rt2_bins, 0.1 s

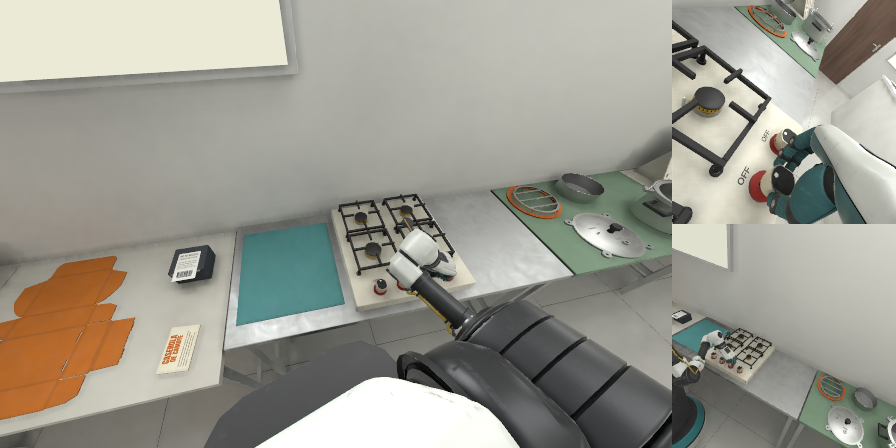R 248 -465 113, 0 1 -100, -25 -97 -1, 27, tips 15 25 124, 24 66 126, 6 67 125, -10 43 56, -22 42 51. Base. Head -26 49. Camera 60 -39 760, 59 -28 -75, -44 -90 0

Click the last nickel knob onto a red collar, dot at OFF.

0 128 128 127 127 128 127 223 128 128 128 128 128 128 128 128 128 128 128 128 128 128 128 128 128 128 128 128
